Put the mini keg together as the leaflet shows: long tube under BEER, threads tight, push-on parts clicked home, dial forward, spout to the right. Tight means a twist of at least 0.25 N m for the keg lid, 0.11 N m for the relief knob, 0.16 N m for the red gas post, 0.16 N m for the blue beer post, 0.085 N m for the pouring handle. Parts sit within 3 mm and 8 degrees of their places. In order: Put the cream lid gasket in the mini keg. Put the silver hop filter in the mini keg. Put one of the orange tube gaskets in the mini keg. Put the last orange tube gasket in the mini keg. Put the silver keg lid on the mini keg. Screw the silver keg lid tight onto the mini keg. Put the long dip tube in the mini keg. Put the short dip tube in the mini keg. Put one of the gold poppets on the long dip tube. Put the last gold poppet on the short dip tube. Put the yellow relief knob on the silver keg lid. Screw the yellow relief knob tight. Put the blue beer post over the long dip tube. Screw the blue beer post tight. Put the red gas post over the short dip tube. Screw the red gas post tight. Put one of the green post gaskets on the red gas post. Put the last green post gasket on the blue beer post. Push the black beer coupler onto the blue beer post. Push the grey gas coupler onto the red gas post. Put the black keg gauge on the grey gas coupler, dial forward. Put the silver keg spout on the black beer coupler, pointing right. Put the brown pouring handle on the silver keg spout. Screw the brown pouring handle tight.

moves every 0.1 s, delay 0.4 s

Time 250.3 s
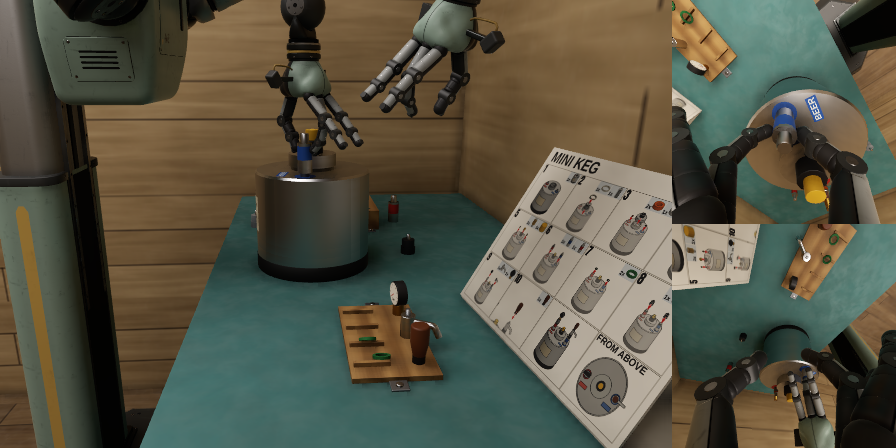C516 R537512453482595525419500442039t500471645i523602629m500527647r477600631e482428401 L488533495500600500425500566025t500523645i523398630m500481647r477398629e490436564

L497499501500550499500i500506505m500522491r500506505
L497499501500549500500i500507505r500507505
L497499501500549500500i500507504r500507504e495490497
L497499502500549500500
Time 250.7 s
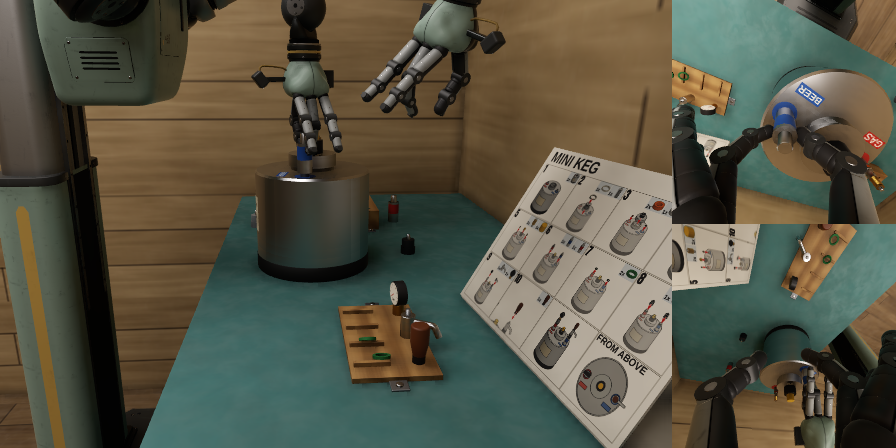C516 R537512453482595525419500442039t500471645i523602629m500527647r477600631e482428401 L488533495500600500488500599021t500521644i523405636m500482646r477405635e488432563

L497499502501550500500i500505503r500505503
L497499502501549500500i500507504r500507504e494489495
L498499503500549500500
L498499503500549499500
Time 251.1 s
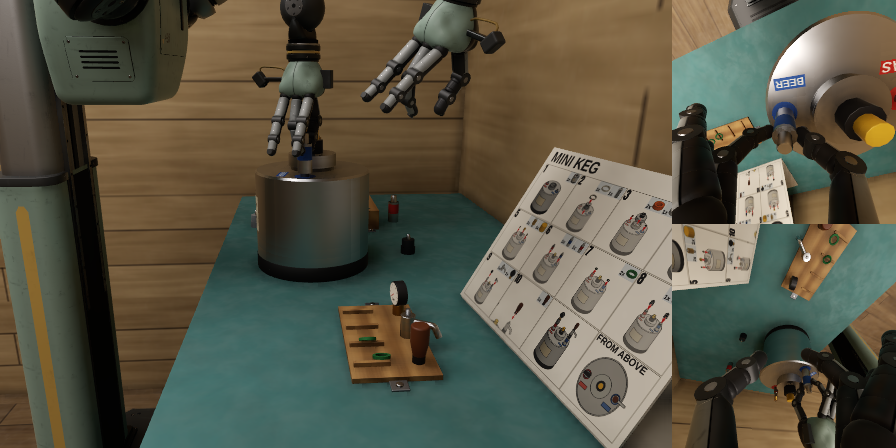C516 R537512453482595525419500442039t500471645i523602629m500527647r477600631e482428401 L488533495500600499559501581021t500521644i523413640m500482646r477413640e486428562

L498499503500549499500e493489495
L498499503500550500500i500502501r500502501
L499499503501550500500
L499499503501550499500e493489493
